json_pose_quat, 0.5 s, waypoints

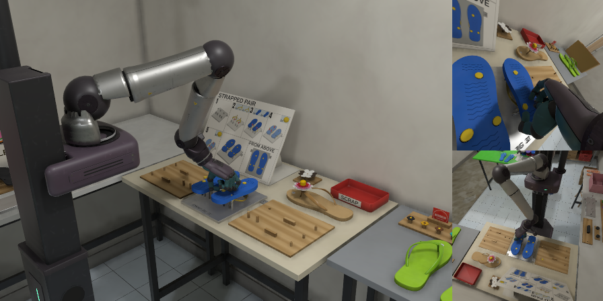R 492 -28 51, 1 0 -100, 65 -76 1, 16, tips 17 26 106, 17 70 107, 7 44 73, -10 40 65, -22 40 58. Base. Camera -463 -1082 800, 63 68 -38, 73 -69 -3
{"arm": {"position": [0.492, -0.028, 0.051], "rotation": [0.003, 0.939, 0.345, 0.002], "gripper": 0.016, "thumb": [0.017, 0.026, 0.106], "index": [0.017, 0.070, 0.107], "middle": [0.007, 0.044, 0.073], "ring": [-0.010, 0.040, 0.065], "little": [-0.022, 0.040, 0.058]}, "base": [0.000, 0.000, 0.000]}

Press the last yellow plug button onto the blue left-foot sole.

{"arm": {"position": [0.492, -0.027, 0.053], "rotation": [0.000, 0.940, 0.341, -0.001], "gripper": 0.014, "thumb": [0.017, 0.026, 0.107], "index": [0.018, 0.068, 0.108], "middle": [0.006, 0.044, 0.074], "ring": [-0.010, 0.040, 0.066], "little": [-0.021, 0.039, 0.059]}, "base": [0.000, 0.001, 0.000]}
